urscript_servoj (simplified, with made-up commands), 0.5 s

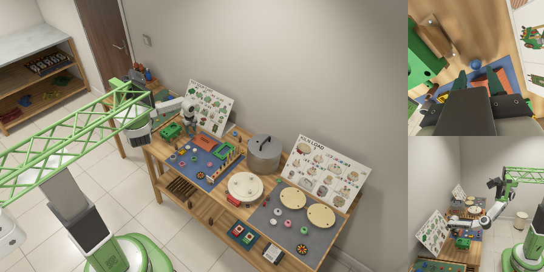R joints -60 64 92 68 -67 -79 -83, 838 182 860, 0 0 -100, 95 -30 0, 47. Torso joints 525. Base. Camera -176 -936 2305, 51 49 -71, 67 -74 -4
servoj([-1.0484, 1.1199, 1.6067, 1.1799, -1.1648, -1.3716, -1.4469])
rq_move(128)
set_torso([0.525])
set_base([0.000, 0.000, 0.0000])

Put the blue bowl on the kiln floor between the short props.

servoj([-1.0368, 1.0918, 1.6031, 1.1365, -1.1433, -1.3478, -1.4621])
